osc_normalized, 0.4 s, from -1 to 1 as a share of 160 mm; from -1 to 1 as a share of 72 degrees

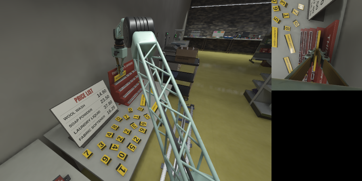R 1031 -70 282, 4 3 -100, 77 64 5, 8. Base. Head -23 32. Camera 62 175 689, 78 -33 -53, -39 -92 0

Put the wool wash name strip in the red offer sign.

[-0.002, 0.003, -0.008, -0.001, 0.000, 0.002, 0.93, 0.000, 0.000, 0.000, 0.000, 0.000]
